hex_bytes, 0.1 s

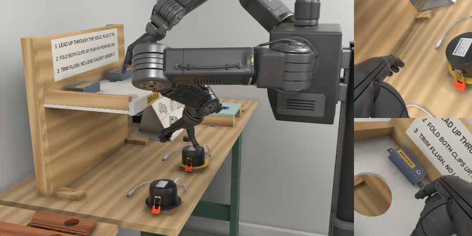R -119 232 1311, 0 100 0, -99 0 16, 60, tips 13 -11 103, 13 88 104, 6 37 62, -9 34 56, -18 33 50. L 14 472 1283, 0 100 0, 73 0 -69, 81, tips 12 31 89, 18 -110 90, 3 -111 91, -11 -111 88, -26 -105 71. Base. Camera 588, 0 28 96, 100 1 0

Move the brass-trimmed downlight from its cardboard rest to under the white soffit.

7FB7F77FB80080080041580080080080080080080080080080080080080080080090477E807800800800000800800800800800800800800800800800800800800800800800800
